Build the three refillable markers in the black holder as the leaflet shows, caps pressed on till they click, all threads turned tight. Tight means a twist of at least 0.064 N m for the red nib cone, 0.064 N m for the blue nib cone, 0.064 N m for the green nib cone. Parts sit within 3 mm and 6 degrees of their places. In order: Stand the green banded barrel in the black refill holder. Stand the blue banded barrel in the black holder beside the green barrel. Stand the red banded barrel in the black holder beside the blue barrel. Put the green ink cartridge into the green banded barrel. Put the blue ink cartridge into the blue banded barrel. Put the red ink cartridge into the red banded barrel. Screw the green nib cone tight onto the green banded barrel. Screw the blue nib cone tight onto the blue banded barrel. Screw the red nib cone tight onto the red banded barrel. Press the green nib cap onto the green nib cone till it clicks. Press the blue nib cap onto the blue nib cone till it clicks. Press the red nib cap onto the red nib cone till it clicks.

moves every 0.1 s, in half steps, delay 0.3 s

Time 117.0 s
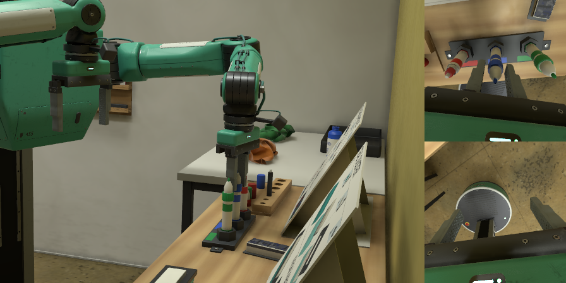C511 R437553550500600500441500419110e360511500 L516588579501600501457501410033e518520670

hold
L500498502
hold
L500498502500500500484
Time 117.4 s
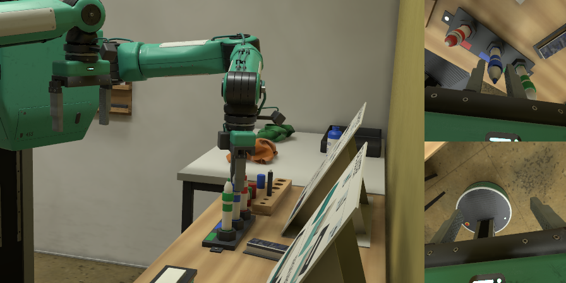C511 R437553550500600500441500419110e360512500 L516588579500600501519501402033e518519670

hold
L498498502
hold
L498498502500524500500
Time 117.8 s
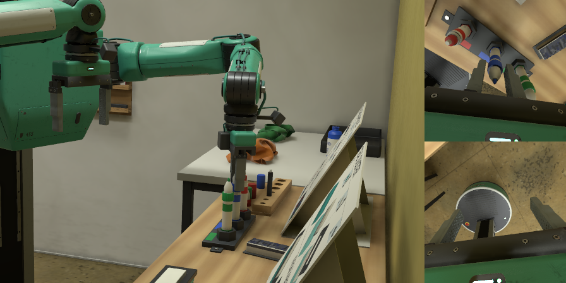C511 R437553550500600500441500419110e360512500 L516588579500600501519501402023e518519670

L500498502500566500500e500506498
L498498502500594500500
L498498502500604500500e500508496
L498498502500604502500
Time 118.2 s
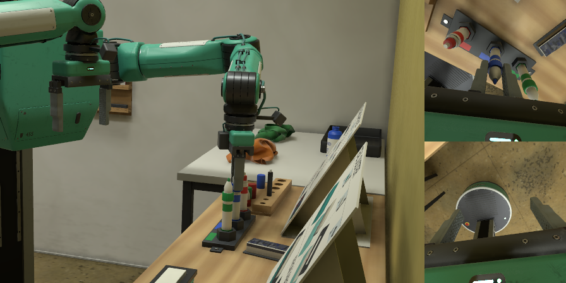C511 R437553550500600500441500419110e360512500 L516588578501600501505501400023e518519670

L500498504502604502500e500510498
L500498504502604500500
L500498502500604500500e498502494
L500498502500602500500
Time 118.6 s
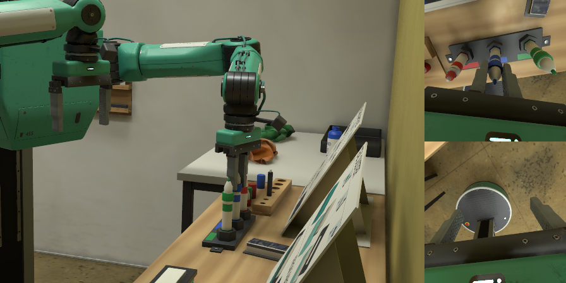C511 R437553550500600500441500419110e360511500 L516588578500600500433501426023e518520671

L500498504502604500500
L500498504502604500500e500510498
L500500504500604500500
L500500502500604500500e500506498
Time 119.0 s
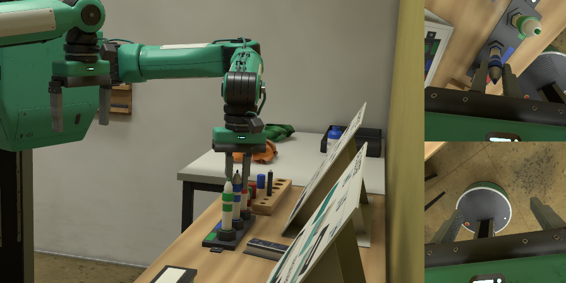C511 R437553550500600500441500419110e360512500 L516588578500600500400500495023e518521671

L498498502500604500500
L498498502500604500500e498502492
L500500502500604500500
L500498502500604500500
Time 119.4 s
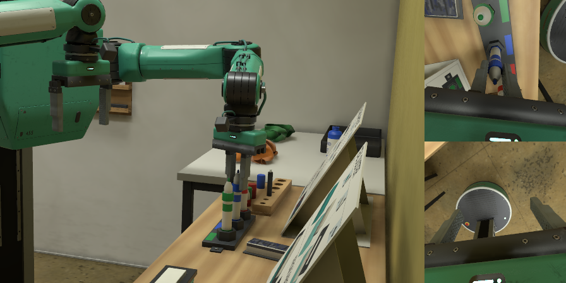C511 R437553550500600500441500419110e360511499 L516588578500600500434500575023e519523671

L500498504500604500500e500506498
L500498504500604500500
L498498504500604500500e498498492
L498498502502586500500
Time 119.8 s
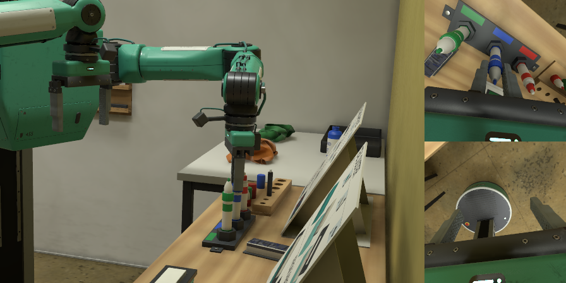C511 R437553550500600500441500419110e360511500 L516588578500600500498500600023e519524671

L500498502502558500500
L500498502500538500500
L500498504500532500500
L500498504500526498500
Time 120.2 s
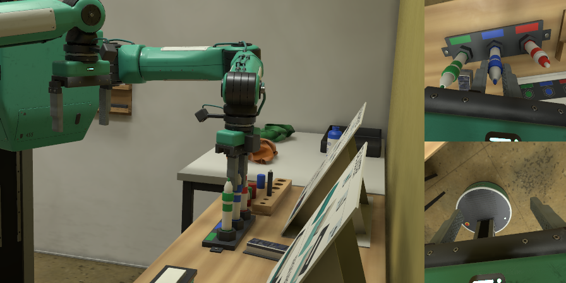C511 R437553550500600500441500419110e360512500 L516588578500600501562499579023e519524671

L500498502500518498500
L500498502500494500500
hold
hold
